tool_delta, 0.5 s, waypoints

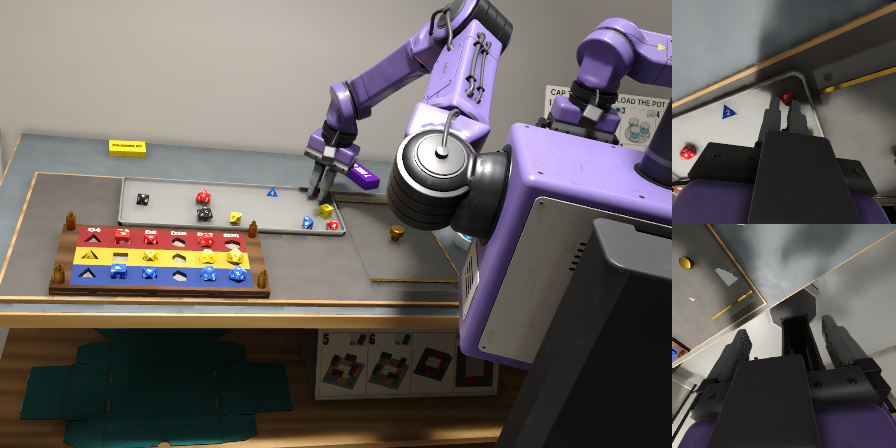R 448 405 963, 0 100 0, 99 0 -15, 94. L 82 631 1201, -13 99 6, 92 14 -36, 13. Base. Camera 1519, 10 50 86, 98 -19 0

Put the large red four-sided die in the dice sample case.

R500500500 L494492472500500503499 B500500500
